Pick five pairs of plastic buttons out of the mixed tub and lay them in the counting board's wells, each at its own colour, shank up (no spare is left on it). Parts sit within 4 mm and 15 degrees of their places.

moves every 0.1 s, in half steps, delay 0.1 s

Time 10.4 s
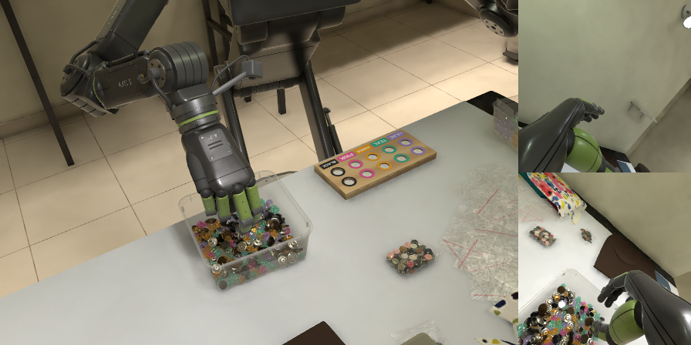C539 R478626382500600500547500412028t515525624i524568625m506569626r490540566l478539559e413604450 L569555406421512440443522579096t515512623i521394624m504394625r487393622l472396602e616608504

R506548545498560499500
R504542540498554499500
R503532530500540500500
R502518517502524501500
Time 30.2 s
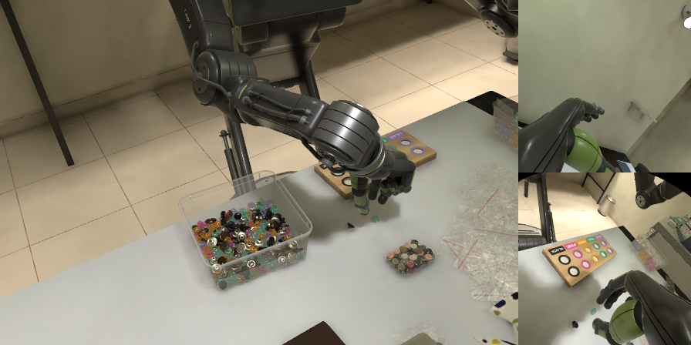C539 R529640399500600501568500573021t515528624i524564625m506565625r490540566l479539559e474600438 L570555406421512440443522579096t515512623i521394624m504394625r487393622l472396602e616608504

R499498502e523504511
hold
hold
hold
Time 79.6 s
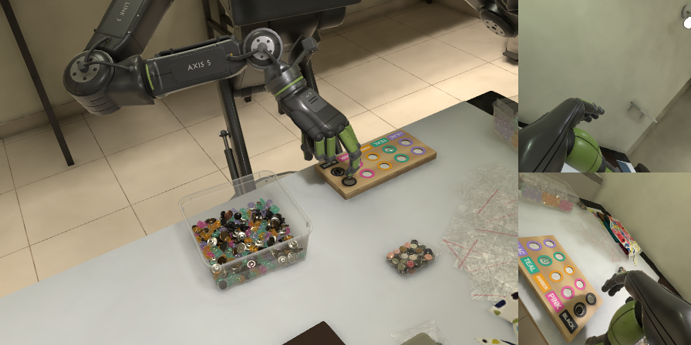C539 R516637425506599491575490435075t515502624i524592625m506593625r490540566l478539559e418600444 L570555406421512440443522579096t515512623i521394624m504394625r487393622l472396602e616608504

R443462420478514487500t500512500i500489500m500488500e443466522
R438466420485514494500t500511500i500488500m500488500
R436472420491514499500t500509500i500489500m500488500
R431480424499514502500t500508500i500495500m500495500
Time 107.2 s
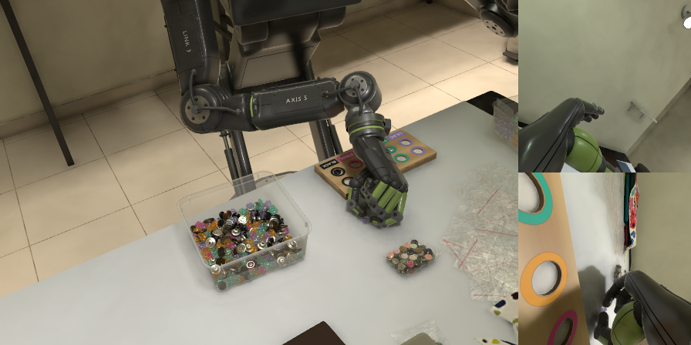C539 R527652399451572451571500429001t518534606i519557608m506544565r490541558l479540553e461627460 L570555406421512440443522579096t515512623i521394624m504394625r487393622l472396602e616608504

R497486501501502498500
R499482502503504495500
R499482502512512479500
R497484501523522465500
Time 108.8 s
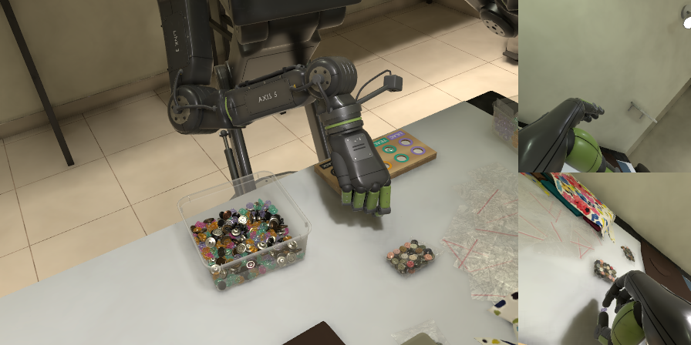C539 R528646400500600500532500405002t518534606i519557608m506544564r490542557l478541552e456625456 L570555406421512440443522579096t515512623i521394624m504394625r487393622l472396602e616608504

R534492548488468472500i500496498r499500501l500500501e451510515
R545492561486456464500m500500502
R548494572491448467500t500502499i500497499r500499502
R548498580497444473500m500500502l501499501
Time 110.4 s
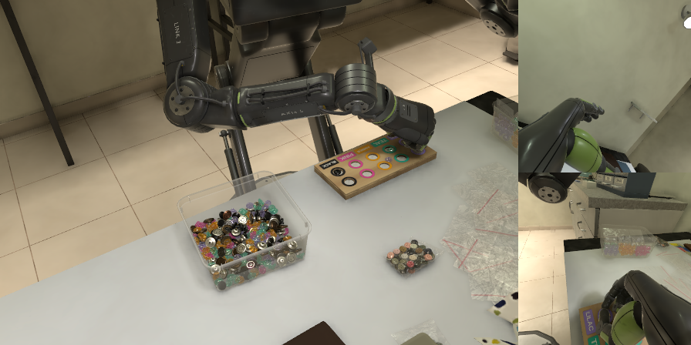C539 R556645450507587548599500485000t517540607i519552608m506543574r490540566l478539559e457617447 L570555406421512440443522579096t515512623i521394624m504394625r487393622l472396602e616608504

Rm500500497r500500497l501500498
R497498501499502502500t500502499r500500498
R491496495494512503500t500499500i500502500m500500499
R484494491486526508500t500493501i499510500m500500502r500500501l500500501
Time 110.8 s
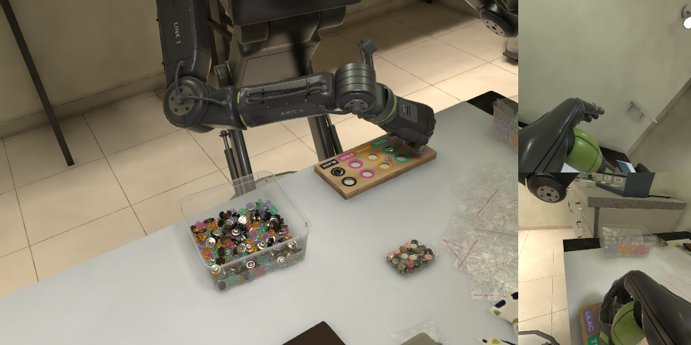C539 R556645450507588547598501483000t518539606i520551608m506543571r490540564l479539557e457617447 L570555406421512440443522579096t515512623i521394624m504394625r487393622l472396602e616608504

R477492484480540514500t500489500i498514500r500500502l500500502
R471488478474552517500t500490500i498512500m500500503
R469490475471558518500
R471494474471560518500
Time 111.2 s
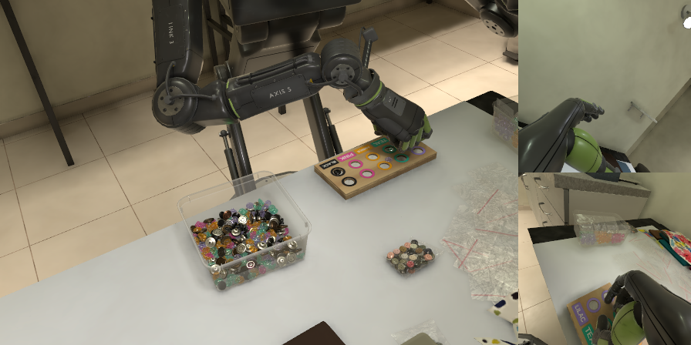C539 R551644445510595529587506452010t518529606i518565608m506543574r490540565l479539559e452617447 L570555406421512440443522579096t515512623i521394624m504394625r487393622l472396602e616608504

R470500473470560519500
R471500474471556518500
R477500480475546515500
R482502487481534512500
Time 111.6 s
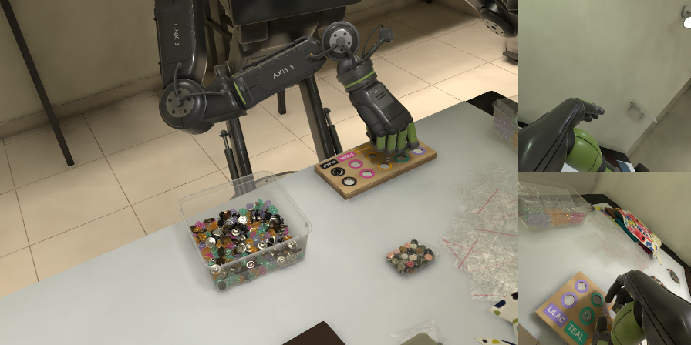C539 R544644438505600506558502419012t518528606i517566608m506543575r490540566l479539559e454619449 L570555406421512440443522579096t515512623i521394624m504394625r487393622l472396602e616608504

R490502494490518508500
hold
hold
R497498501500500500500
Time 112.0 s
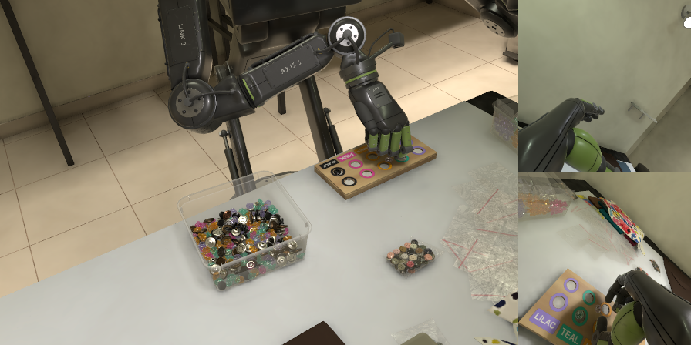C539 R543645436500600500549500413012t518528606i517566608m506543575r490540566l479539559e458620450 L570555406421512440443522579096t515512623i521394624m504394625r487393622l472396602e616608504

R499500502
R502506501
R504512498
R505514496
R504514498
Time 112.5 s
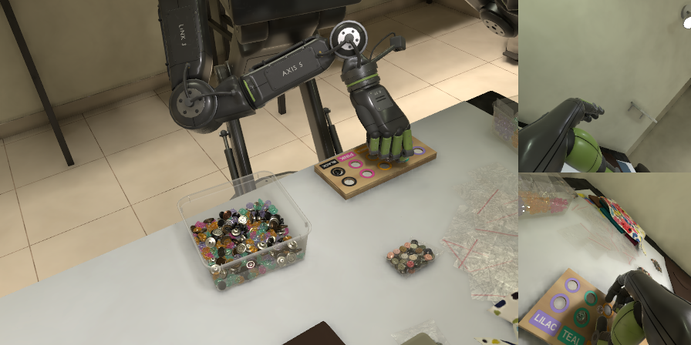C539 R544647436500600500548500413012t518528606i517566608m506543575r490540566l479539559e458620451 L570555406421512440443522579096t515512623i521394624m504394625r487393622l472396602e616608504

R503512499
R500508500
hold
R497500501
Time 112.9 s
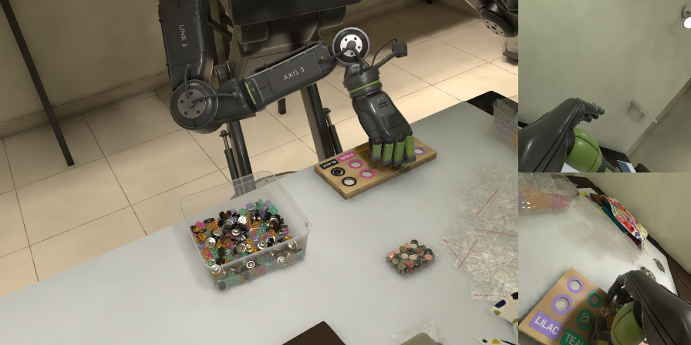C539 R544649435500600500549500413012t518528606i517566608m506543575r490540566l479539559e458621451 L570555406421512440443522579096t515512623i521394624m504394625r487393622l472396602e616608504

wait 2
Rt500505500i501495500
R499500502
Ri500495500
R497500501t500502500i500495500
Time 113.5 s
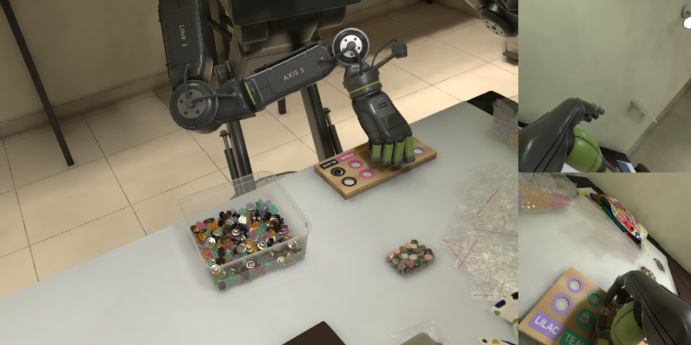C539 R544649435500600500548500413007t518531606i518562608m506543575r490540566l479539559e458621452 L570555406421512440443522579096t515512623i521394624m504394625r487393622l472396602e616608504

R497500501
Rt500502500i501496500
Rt500503500i501496500
Rt500503500i500496501
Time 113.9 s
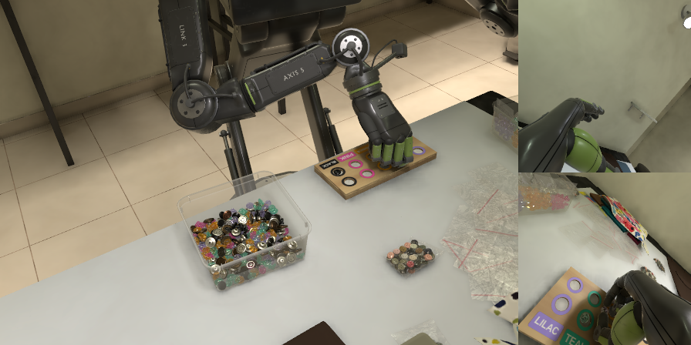C539 R544650435500600500548500413002t518534606i519558607m506543575r490540566l479539559e458621452 L570555406421512440443522579096t515512623i521394624m504394625r487393622l472396602e616608504

Rt500500499i500499499m500500499
Rt500502497i500497497m500500497r500500497l500500498
R497500501
R497494501t501504498i501496499m500500497r500500497l501500497
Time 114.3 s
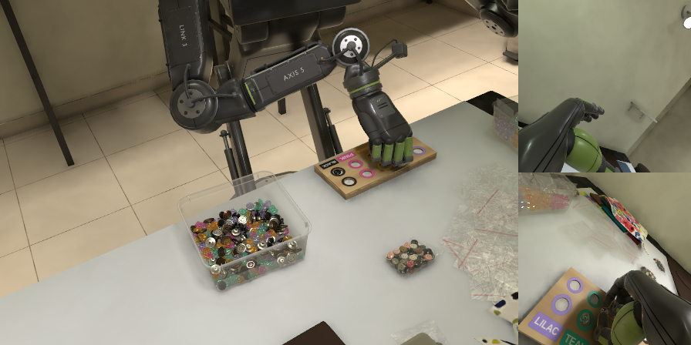C539 R544650435500600500548500413002t518533606i519557607m507543573r490540565l479539559e458621452 L570555406421512440443522579096t515512623i521394624m504394625r487393622l472396602e616608504

R497488501t500504499m500500497r500500497
R499484502m500500497l501501498
R499478502m500500497r500500497l500500498
R499472502
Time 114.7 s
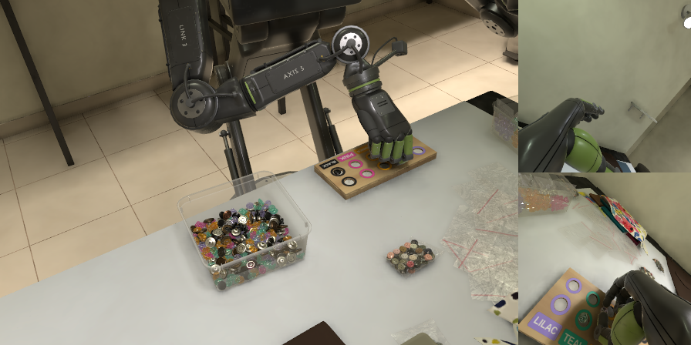C539 R544648435500600500548500413001t518534607i519557608m507543569r490540561l479539556e458621451 L570555406421512440443522579096t515512623i521394624m504394625r487393622l472396602e616608504

R499472502m500500497r499501498l500501498
R499476502
R497486501
R497494501m500501498r500501499l500501499
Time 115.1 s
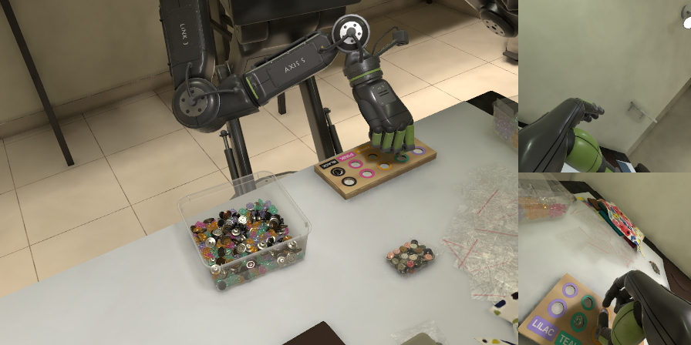C539 R544643435500600500548500413001t518534607i519557608m507543566r490541559l479540553e460619450 L570555406421512440443522579096t515512623i521394624m504394625r487393622l472396602e616608504

hold
hold
R507500509500486500500
R515502518500468500500t500503498m500500501
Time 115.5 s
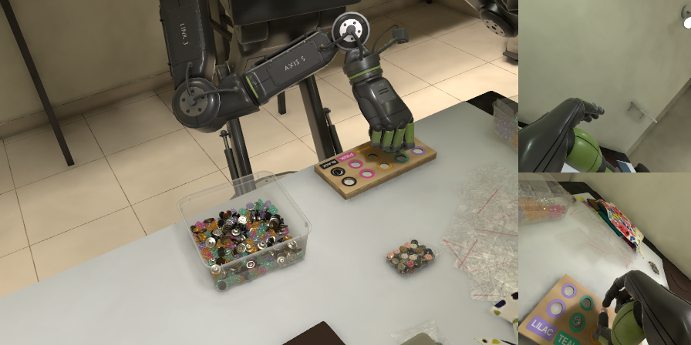C539 R544642436500600500550500413002t518534607i519557608m507544564r490542558l478541552e460619450 L570555406421512440443522579096t515512623i521394624m504394625r487393622l472396602e616608504

R523506528500452500500i500497498m500500502r500500501l500499501
R530508536500438500500e491482481
R531508542502432501500
R531508542502434501500m500500501r500500501l501500501
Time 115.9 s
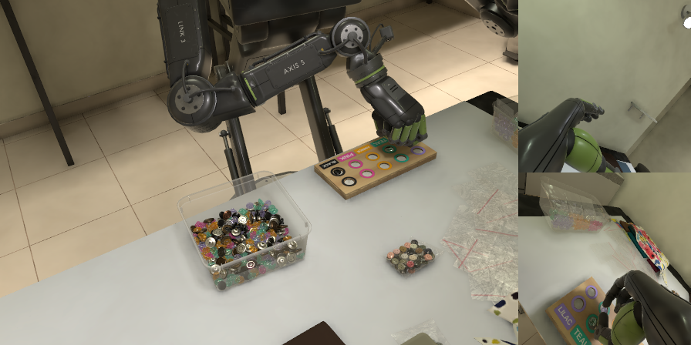C539 R551644442500600500579500439002t518534607i518557608m507544566r490542559l478541553e458617447 L570555406421512440443522579096t515512623i521394624m504394625r487393622l472396602e616608504

R525506533501446498500t501502499
R518502525501460498500m500500501r500500501
R508502514501478498500
Rt500502499m500500501
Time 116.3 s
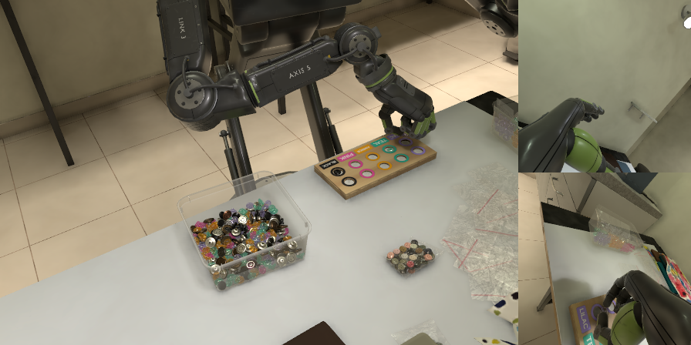C539 R556645448500600500596500471002t518533607i518557608m507544567r490542560l479541554e459614444 L570555406421512440443522579096t515512623i521394624m504394625r487393622l472396602e616608504

R496498502500500500500
hold
R497498501
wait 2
R500504500
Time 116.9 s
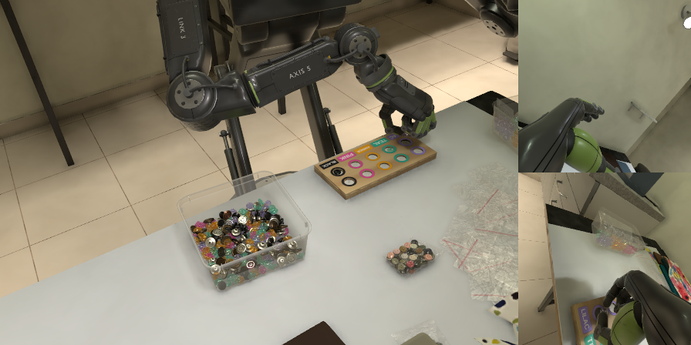C539 R556645449500600500596500472002t518533607i518557608m507544567r490542560l479541554e459613444 L570555406421512440443522579096t515512623i521394624m504394625r487393622l472396602e616608504

R500510500
R502512501
R500512500
R499510502
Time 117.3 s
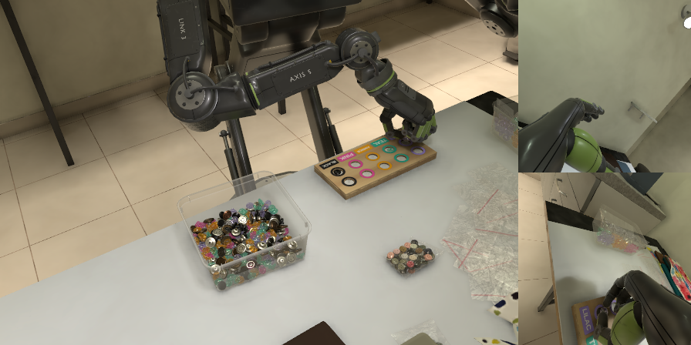C539 R557648448500600500596500472002t518533607i518557608m507544567r490542560l479541554e459614445 L570555406421512440443522579096t515512623i521394624m504394625r487393622l472396602e616608504

R497508501
hold
hold
Ri500498500
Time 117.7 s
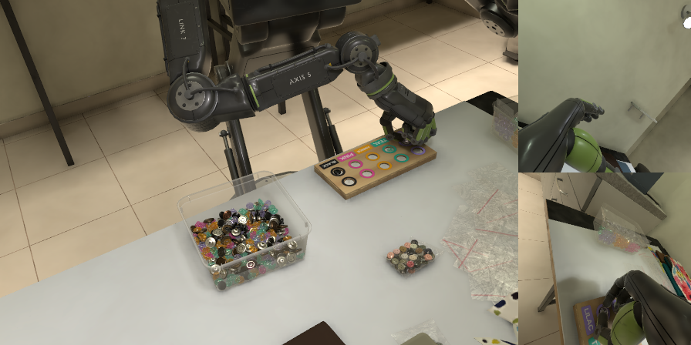C539 R557649448500600500596500472002t518533607i519557607m507544567r490542560l479541554e459615445 L570555406421512440443522579096t515512623i521394624m504394625r487393622l472396602e616608504

Rt500501500i500499500
Rt500499500i500501500
Rt500496500i500503500
Rt500494500i499506500
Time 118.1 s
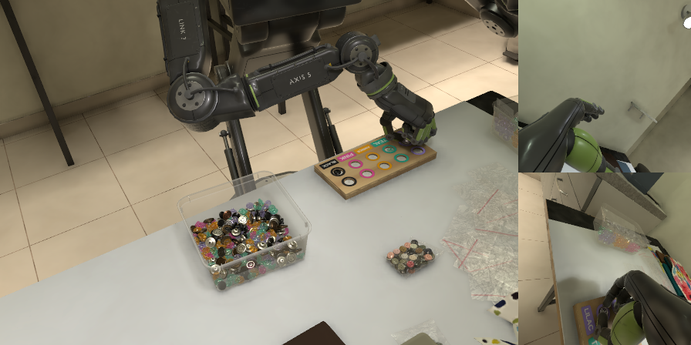C539 R557649448500600500596500472002t518533607i519557607m507544567r490542560l479541554e459615445 L570555406421512440443522579096t515512623i521394624m504394625r487393622l472396602e616608504

Rt500494501i499508501m500500502r500500502l500500502
Rt499496500i499508500m500499505r500498503l500500503
Ri499506501m500499505r500498503
Ri499504501m500500504r500499503
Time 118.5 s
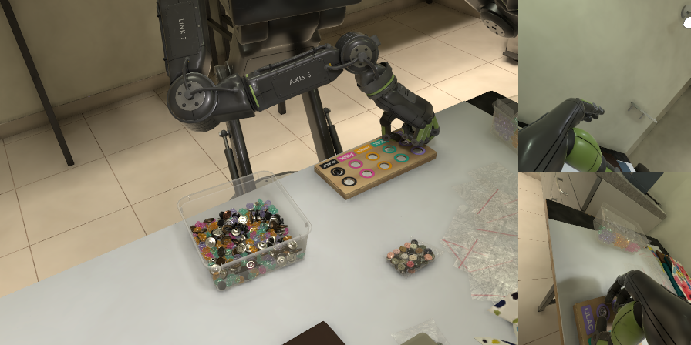C539 R556649448500600500596500472012t518527606i518565607m507544571r490540562l479540556e459615445 L570555406421512440443522579096t515512623i521394624m504394625r487393622l472396602e616608504

Rt500501499i500500501r500500503l500499503
Rt500506499i501495499m500500499r500501501l500499501
Rt501510497i502491497m500500497r500501498l500500498
Rt501511497i502490496m500500497r500500497l501500497
R499496502t500497502i499503502m499500502r500500502l500500501
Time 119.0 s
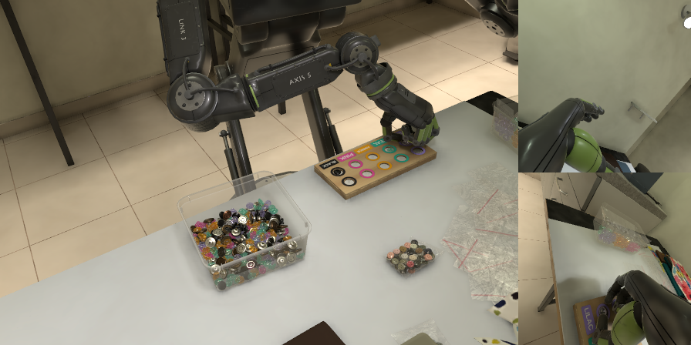C539 R556649448500600500596500472005t518532605i519561606m507544572r490540564l478540558e459615445 L570555406421512440443522579096t515512623i521394624m504394625r487393622l472396602e616608504

R499494502r500500502l500500502
R499488502m500500502r500500502l500500502
R497482501m500500501r500500501
R494474503t500499500
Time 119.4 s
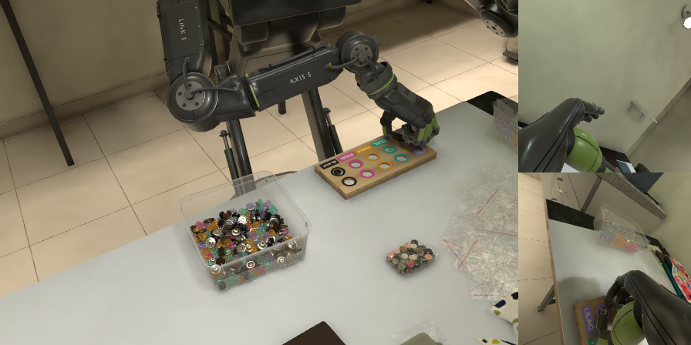C539 R557649448500600500596500472008t518530607i518564608m506543573r490540565l478540558e459615445 L570555406421512440443522579096t515512623i521394624m504394625r487393622l472396602e616608504

R488470505l500499501
R486468504
R488470505
R494480503
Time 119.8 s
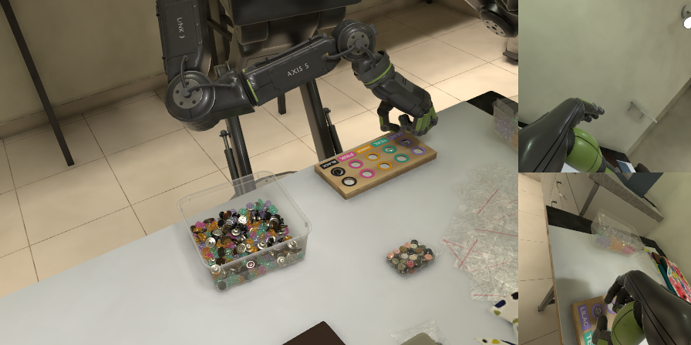C539 R555644449500600500596500472009t518529607i518564608m506543574r490540566l478539559e458613444 L570555406421512440443522579096t515512623i521394624m504394625r487393622l472396602e616608504

R496492502
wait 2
Ri500501500
Rt500497504i499505506m500500504
Rt500487514i498517515m499505523
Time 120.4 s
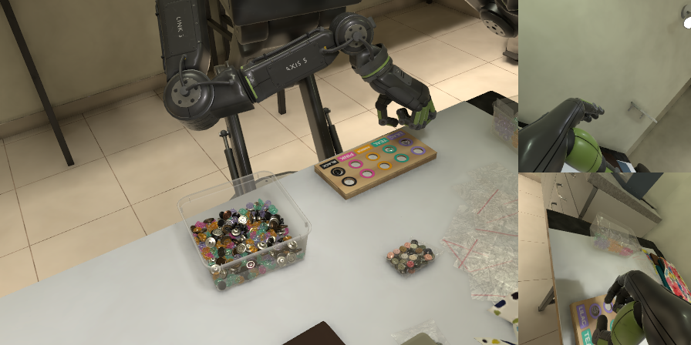C539 R554640449500600500596500472010t518529607i518565608m506543574r490540566l478539560e458612443 L570555406421512440443522579096t515512623i521394624m504394625r487393622l472396602e616608504

Rt501475517i503530516m498528544
Rt499467511i505530509m499552543
Rt499472502i504520501m500551524
Rt497484499i504508499m502535506
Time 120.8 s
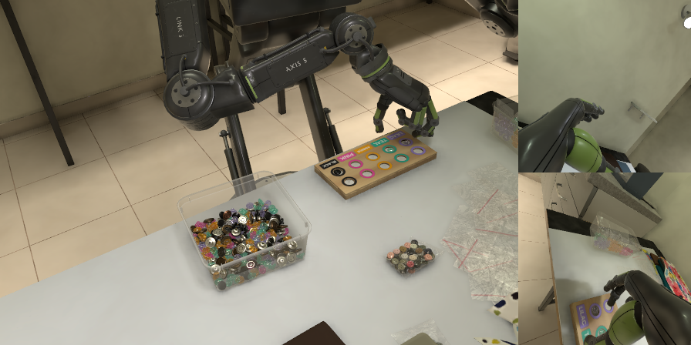C539 R554641449500600500596500472077t518498625i520600626m504582624r490540566l478539560e458612443 L570555406421512440443522579096t515512623i521394624m504394625r487393622l472396602e616608504

Ri503504499m502516500
hold
hold
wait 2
R487494483495504492500t500515501i500487501m500489500
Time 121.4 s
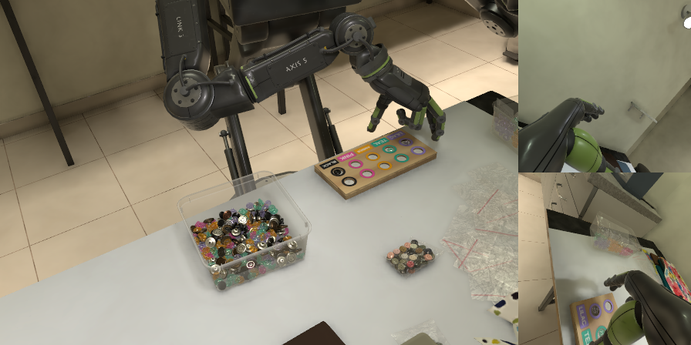C539 R554641449500600500596500472096t515488623i524606624m506606625r490540566l478539560e458612443 L570555406421512440443522579096t515512623i521394624m504394625r487393622l472396602e616608504

R475490460490508482500t500517501i500486501m500488500
R459486436483514474500t500514501i500488500m500488500
R445482419479518469500t500512500i500489500m500488500
R440482413477520468500t500514500i500488500m500488500e400502520
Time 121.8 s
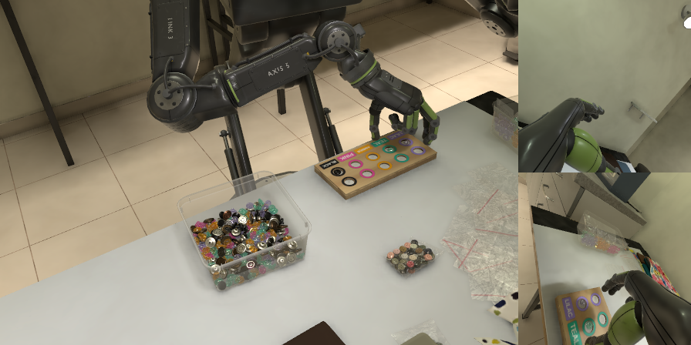C539 R551639443509599494594490468076t515503624i523592626m506595625r490540566l478539560e448613444 L570555406421512440443522579096t515512623i521394624m504394625r487393622l472396602e616608504

R435482413479522473500t500512500i500489500m500488500e407498524
R431482416484522484500t500510500i500488500m500488500
R428480418489522491500t500509500i500488500m500488500
R426480421493520496500t500501500i500498500m500498500
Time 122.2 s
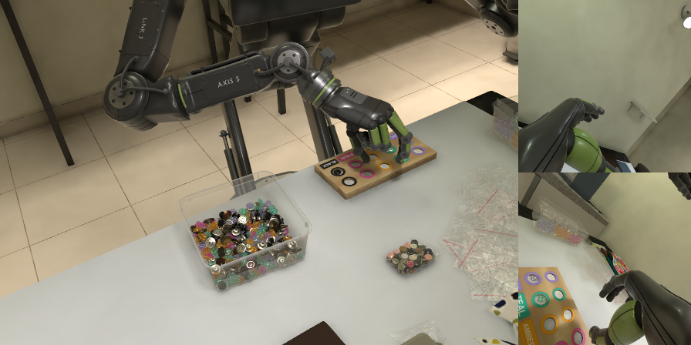C539 R536635421526593474583465456044t515518625i524577626m506578625r490540566l478539560e429613449 L569555406421512440443522579096t515512623i521394624m504394625r487393622l472396602e616608504

R424480425496520500500t501515497i499493499m500493498r500500498l501501498
R417480428499522502500t500503499i500497499m500498499r499500500l501500500
R412480432499522502500t501514496i499490498m500491498r500500499l500500499
R410482436501520505500t499496501i501501500m500499501r500500501l500500501
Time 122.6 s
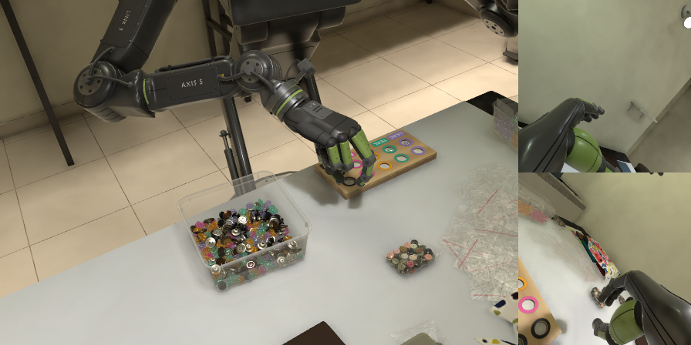C539 R519631404522592467575462445024t516529623i523568625m506570624r490540565l479539559e417607450 L570555406421512440443522579096t515512623i521394624m504394625r487393622l472396602e616608504

R410484440508520507500t500503500i500499500m500499500l501500500e453452500
R405486441517522510500t499493502i501504501m500502501r500500501l500500501
R401492444527522513500m500501501
R401496451534520513500
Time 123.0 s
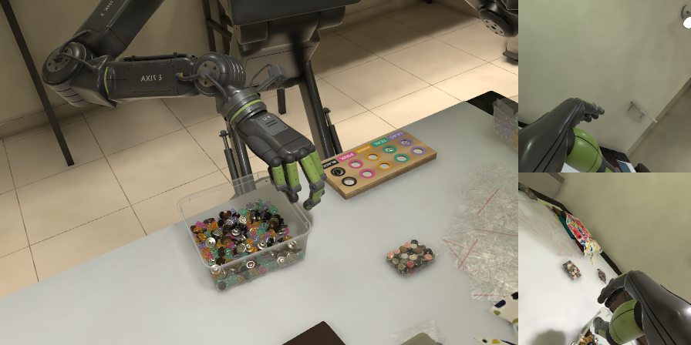C539 R498628390513595470567470432022t515530623i523566625m506568624r490540566l479539559e406597451 L569555406421512440443522579096t515512623i521394624m504394625r487393622l472396602e616608504

R402498454539518513500
R420498467533514510500
R445496479524510507500
R473496491511506504500
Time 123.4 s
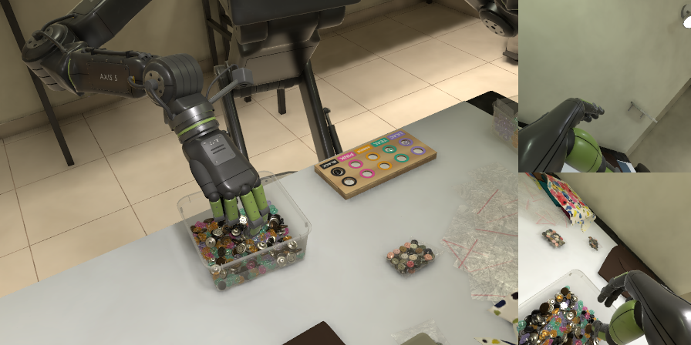C539 R478628381502600495559495419028t515526624i524568625m506569625r490540566l478539560e403589449 L569555406421512440443522579096t515512623i521394624m504394625r487393622l472396602e616608504

hold
R499498502500500500500
hold
hold
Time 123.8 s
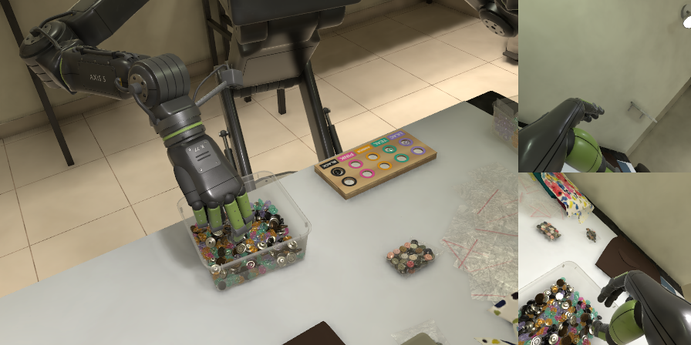C539 R474628380500600500556500417028t515526624i524568625m506569625r490540566l478539560e403588448 L569555406421512440443522579096t515512623i521394624m504394625r487393622l472396602e616608504

hold
hold
R503498502
hold
hold
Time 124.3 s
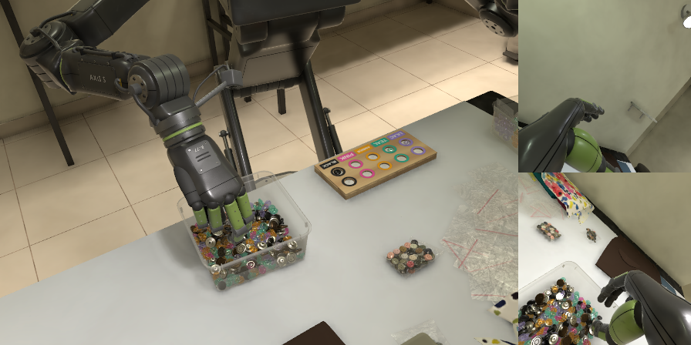C539 R474628380500600500557500418028t515526624i524568625m506569625r490540566l478539560e403588448 L569555406421512440443522579096t515512623i521394624m504394625r487393622l472396602e616608504

R501498503
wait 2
R506502510500512500500
R509510519500528500500
R516518532499544502500
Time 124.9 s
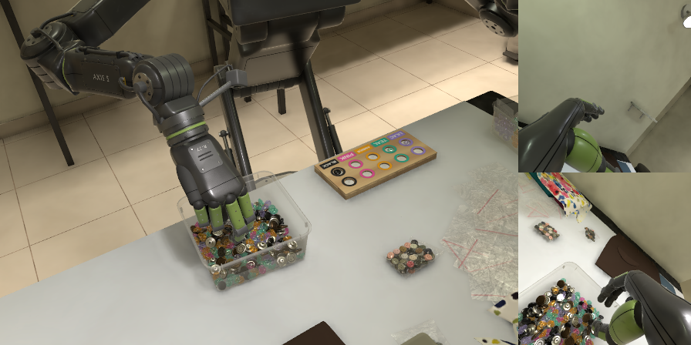C539 R475628380500600500554500416028t515526624i524568625m506569625r490540566l478539560e403588448 L569555406421512440443522579096t515512623i521394624m504394625r487393622l472396602e616608504

R520524542499556502500
R524526546500562500500
R522526545500562500500
R520524544499562502500
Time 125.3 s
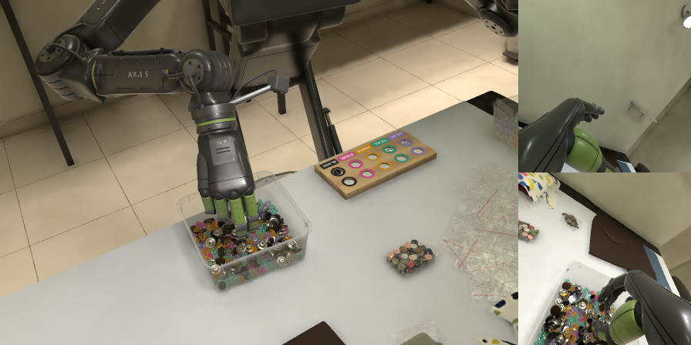C539 R479634390501600500512500401028t515526624i524568625m506569625r490540566l478539560e407594448 L569555406421512440443522579096t515512623i521394624m504394625r487393622l472396602e616608504

R517524542499560502500e553536485
R514520536499550502500
R511512525500534500500
R505506515502518501500
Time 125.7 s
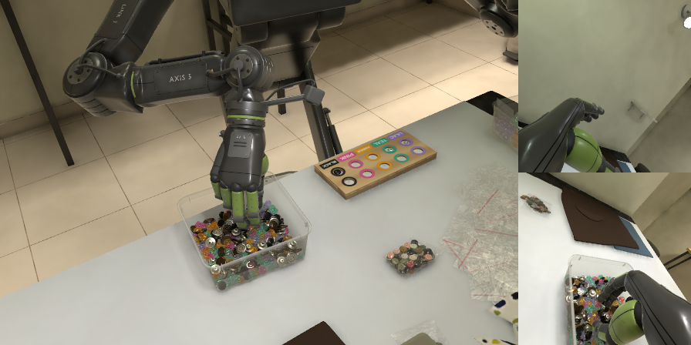C539 R483639398501600499472499404028t515526624i524568625m506569625r490540566l478539560e417602446 L570555406421512440443522579096t515512623i521394624m504394625r487393622l472396602e616608504

hold
hold
hold
R500510500t500505500i500496500m500495500
